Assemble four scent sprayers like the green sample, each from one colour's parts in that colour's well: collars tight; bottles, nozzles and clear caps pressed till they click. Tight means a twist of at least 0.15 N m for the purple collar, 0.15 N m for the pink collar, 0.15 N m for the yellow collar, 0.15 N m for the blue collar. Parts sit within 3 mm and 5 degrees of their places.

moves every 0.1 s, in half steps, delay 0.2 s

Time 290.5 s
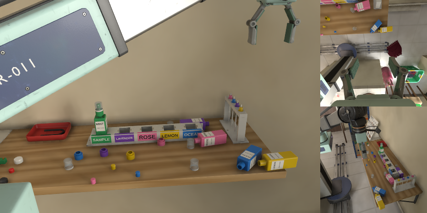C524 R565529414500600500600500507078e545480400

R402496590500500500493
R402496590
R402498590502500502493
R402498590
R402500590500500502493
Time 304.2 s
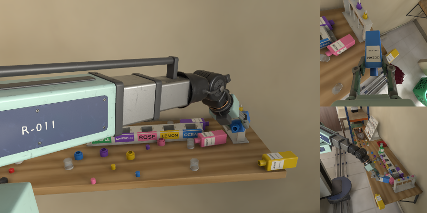C524 R559595435553573542584459465039e510549396

R461484555445452467500
R459490555443450467500
R459494557443450469500
R459496557441450471500
R459500557441452473500
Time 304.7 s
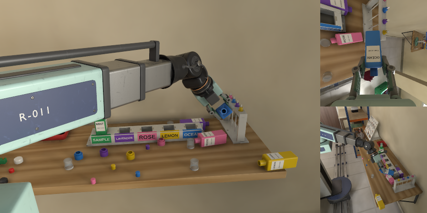C524 R550590447559575532573435518039e500545411

R459500557440452475500
R459502557440452477500
R459502557438452479500
R461504555438452479500
R459506555436452481500
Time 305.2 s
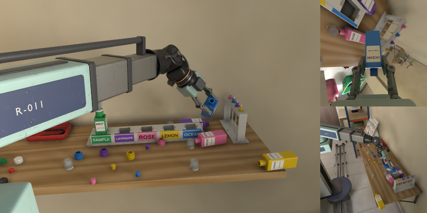C524 R541590460564574521545442568039e491546428

R459510555436452483500
R459512557436452485500
R461518555438454487500
R469528543450464489500
R479536528466476493500
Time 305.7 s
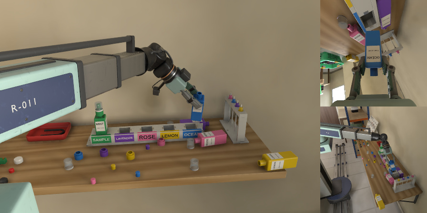C524 R534591470568572510512475596039e484548442

R488532516482488498500
R496520508492494500500
hold
R500504500
hold
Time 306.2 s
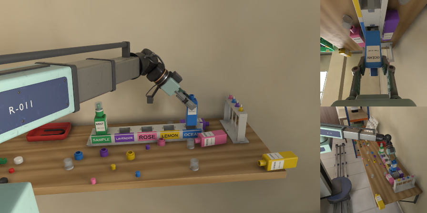C524 R529597477570571505494499600039e480554451

hold
hold
R500508500
R500518500
R500528500498500498500
R500536500
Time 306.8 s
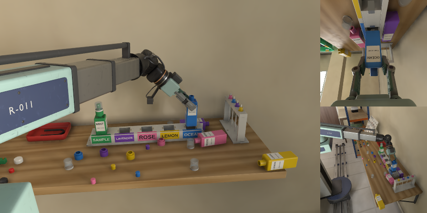C524 R529598477570571505494499600039e480555451

R500542500
R500546500
R500544500
R500536500
R500528500
